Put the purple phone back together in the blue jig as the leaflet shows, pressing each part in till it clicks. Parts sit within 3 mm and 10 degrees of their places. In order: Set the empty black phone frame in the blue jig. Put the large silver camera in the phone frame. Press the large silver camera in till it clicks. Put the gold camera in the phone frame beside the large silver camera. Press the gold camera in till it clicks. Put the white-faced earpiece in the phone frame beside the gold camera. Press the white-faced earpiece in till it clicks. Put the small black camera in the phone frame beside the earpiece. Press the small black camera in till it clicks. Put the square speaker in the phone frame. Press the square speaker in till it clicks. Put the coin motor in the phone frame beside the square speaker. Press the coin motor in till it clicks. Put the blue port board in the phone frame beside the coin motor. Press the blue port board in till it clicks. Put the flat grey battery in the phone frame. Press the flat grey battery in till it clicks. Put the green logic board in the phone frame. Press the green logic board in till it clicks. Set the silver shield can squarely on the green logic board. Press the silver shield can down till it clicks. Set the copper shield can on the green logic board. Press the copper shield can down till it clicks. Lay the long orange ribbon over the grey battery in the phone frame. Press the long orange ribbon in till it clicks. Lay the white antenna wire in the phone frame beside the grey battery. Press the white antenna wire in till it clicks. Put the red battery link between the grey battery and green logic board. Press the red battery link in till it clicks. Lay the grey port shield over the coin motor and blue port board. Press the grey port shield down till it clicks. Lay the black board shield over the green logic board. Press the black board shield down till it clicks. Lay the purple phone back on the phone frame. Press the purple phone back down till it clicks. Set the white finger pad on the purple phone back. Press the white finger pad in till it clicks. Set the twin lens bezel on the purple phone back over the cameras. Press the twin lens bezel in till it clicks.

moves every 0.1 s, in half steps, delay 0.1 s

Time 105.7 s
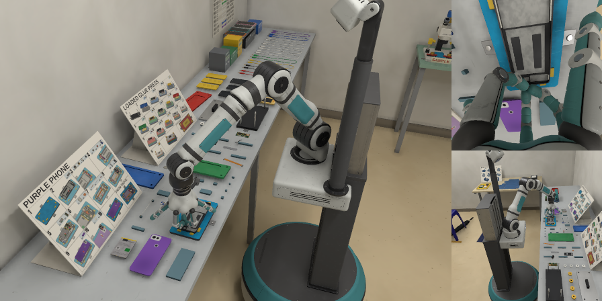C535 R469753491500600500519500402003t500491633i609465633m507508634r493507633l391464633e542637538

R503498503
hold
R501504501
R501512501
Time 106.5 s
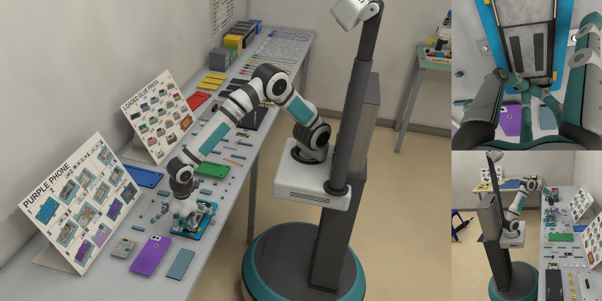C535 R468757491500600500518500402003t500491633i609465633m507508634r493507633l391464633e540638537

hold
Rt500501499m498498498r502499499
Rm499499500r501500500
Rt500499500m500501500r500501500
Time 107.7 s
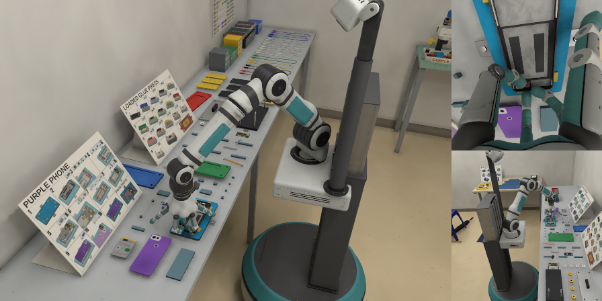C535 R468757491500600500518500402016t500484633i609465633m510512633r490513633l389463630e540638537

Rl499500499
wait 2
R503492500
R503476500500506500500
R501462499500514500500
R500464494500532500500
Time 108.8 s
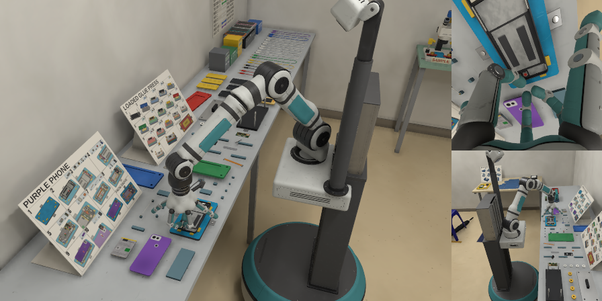C535 R468751489500600499486499401016t500484633i610465632m509512633r490513633l388464629e542637538

R500536497492520503500
R501534499493508502500
R501528501
R503524503
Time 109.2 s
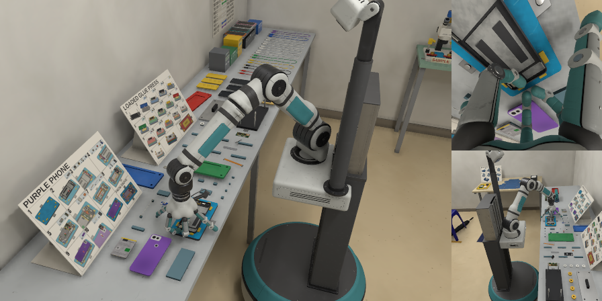C535 R467758487498600494467494406015t500485632i610465632m509512633r490513633l388464629e540639537

R501526501
R501522499t500496506
R501514499r500499500
R501494499t500494509
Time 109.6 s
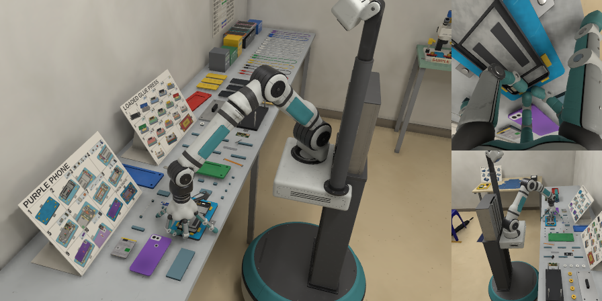C535 R467760488498600494467494406013t500488626i610465632m509512633r491513633l388464629e539639536

R501472499t500493510
R501474501t500493509
R503484503t500499502
R503494503t500502498
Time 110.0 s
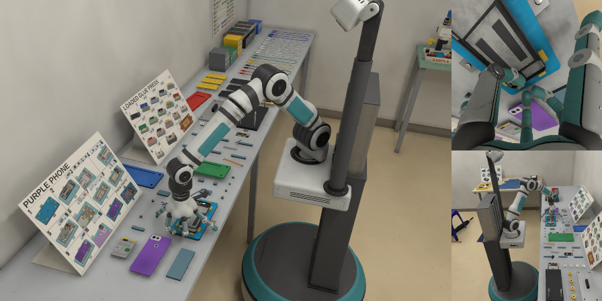C535 R467756487498600494467494406017t500482636i610465632m509512633r491513633l388464629e540638537

Rt500503496
R501494501
R499476501501504501500t500497498m502503500r498503500
R493456505501512499500t500496499m503504500r497504500
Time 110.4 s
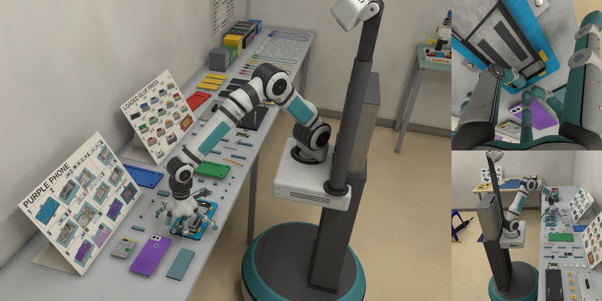C535 R467756487499600494467494406016t500484634i610465632m509512633r491513633l388464629e540638537

R482440508501524493500
R471438514498534487500
R470454516489538482500
R472476515482536481500
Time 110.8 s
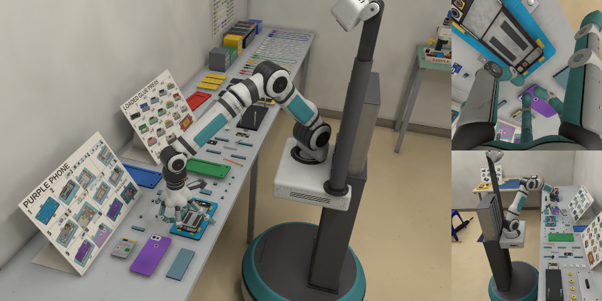C535 R463745489502600494452496412024t500480633i610465632m512516633r488516633l388464629e540637540

R479500511484526485500
R488514508487516491500
R497514503
hold
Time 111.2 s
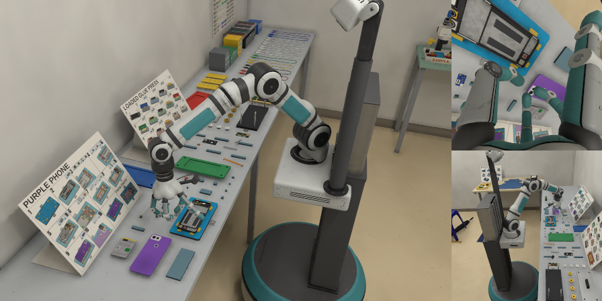C535 R459744491512598482434494425025t500480633i610465632m512516633r488516633l388464629e535640543

hold
hold
R506500514509500505500
R511508526516500509500
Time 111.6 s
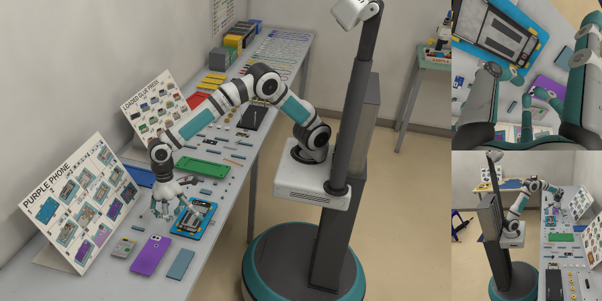C535 R458744491512597481434493425025t500480633i610465632m512516633r488516633l388464629e535640543

R516524536509500505500
R517542540496500499500
R513548533488500495500
R508542521490500493500
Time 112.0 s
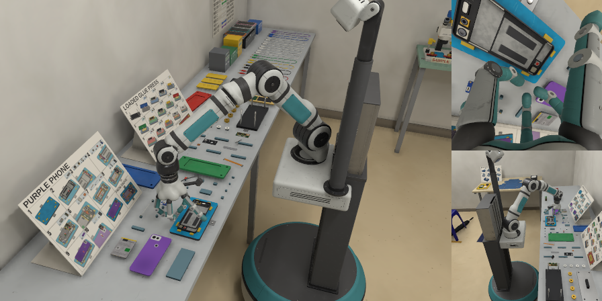C535 R461750498509599486434495425025t500480633i610465632m512516633r488516633l388464629e536638544

R505528510
R503514503499500499500
hold
hold
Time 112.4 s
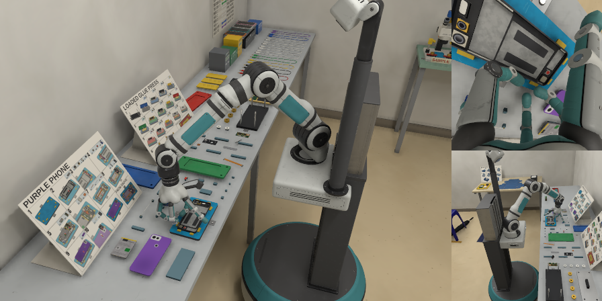C535 R462757500512598481434494425025t500480633i610465632m512516633r488516633l387463629e533640545

R512500505497496500500
R526500510497492500500
R538498515499488499500
R546498518499484499500l502500502
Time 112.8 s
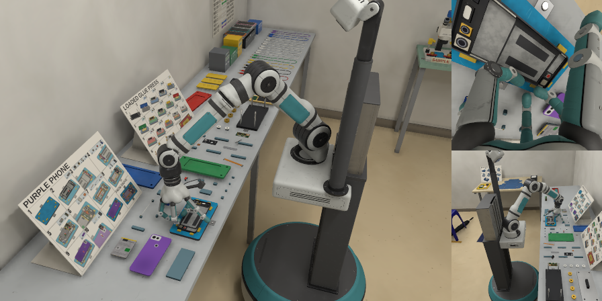C535 R464757501511598481436493423025t500480633i610465632m512516633r488516633l386463627e535638546

R548500519499482499500l503500503
R545500519499484499500
R536498517499488499500
R527498511499490499500l504501504
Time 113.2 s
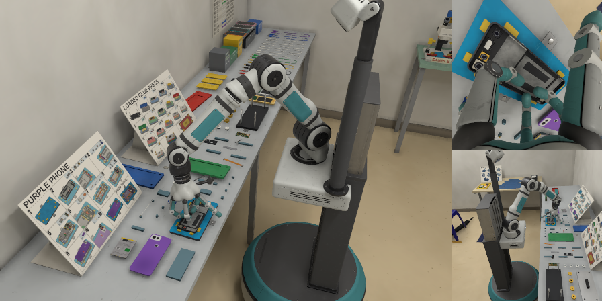C535 R473757505514598483446493416025t500480633i610465632m512516633r488516633l385463627e540634548

R516500506
hold
hold
Rl503501503
